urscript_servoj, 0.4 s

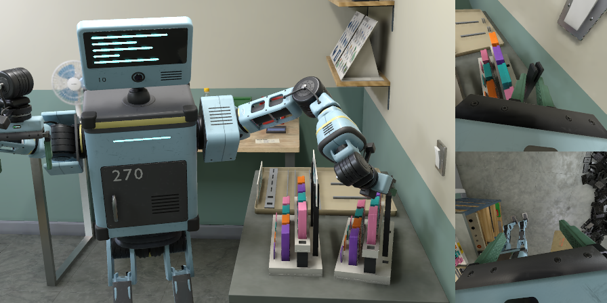R joints 134 56 -83 106 116 -115 57, 380 -299 411, 0 -1 -100, 0 -100 1, 110. L joints -32 129 13 81 -99 98 -47, 380 676 253, -45 72 -52, 85 53 0, 21. Torso joints 491. Base. Camera 1802 -26 833, -95 16 -28, 18 98 -3
servoj([2.3301, 0.9814, -1.4490, 1.8511, 2.0295, -2.0063, 0.9881]) # right
rq_move(0) # right
servoj([-0.5517, 2.2441, 0.2251, 1.4192, -1.7333, 1.7163, -0.8180]) # left
rq_move(207) # left
set_torso([0.491])
set_base([0.000, 0.000, 0.0000])

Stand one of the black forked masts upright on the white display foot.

servoj([2.3209, 0.9813, -1.4541, 1.8504, 2.0253, -2.0012, 0.9846]) # right
servoj([-0.5905, 2.2374, 0.2442, 1.4124, -1.7408, 1.7071, -0.8050]) # left
rq_move(254) # left
set_torso([0.492])
